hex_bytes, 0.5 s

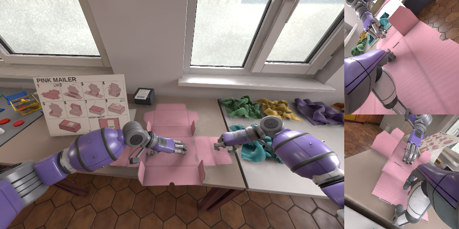R 241 505 284, -20 98 2, -98 -20 6, 25, tips 16 18 107, 17 73 108, 6 43 74, -10 40 66. L -26 511 270, 0 98 18, -100 1 -5, 96, tips 15 37 105, 21 -131 106, 3 -132 107, -12 -131 104. Base. Head 0 43. Camera 1306, 0 68 73, 100 0 0

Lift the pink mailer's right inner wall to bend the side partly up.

80B8786C477880780DE2180A8357ED8008008008008008008008008008008008008008008000008047F480D80280C80880981280B800800800800800800800800
